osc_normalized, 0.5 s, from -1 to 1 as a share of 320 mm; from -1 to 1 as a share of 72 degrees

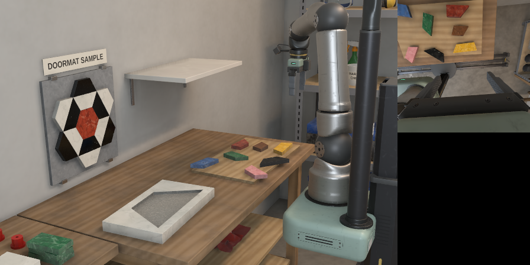R 276 -354 1117, 0 0 -100, 0 -100 0, 110. Camera -307 1464 1490, 47 -84 -28, -88 -48 -2

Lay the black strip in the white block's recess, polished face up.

[0.013, 0.047, -0.048, 0.000, 0.000, 0.060, -0.68]
